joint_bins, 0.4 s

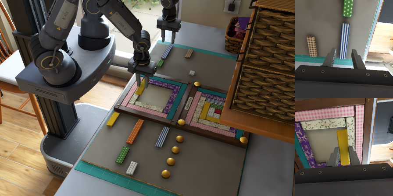R joints -46 45 -27 111 1 36 114, 396 -43 828, 0 0 -100, -100 0 0, 24. L joints 17 25 1 115 -32 39 -80, 391 313 828, 0 0 -100, -100 -1 0, 40. Torso joints 470. Camera 785 -948 1716, -27 66 -70, 93 37 -1

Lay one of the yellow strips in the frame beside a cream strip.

129 130 129 127 128 126 127 1 128 131 127 128 126 125 129 94 128
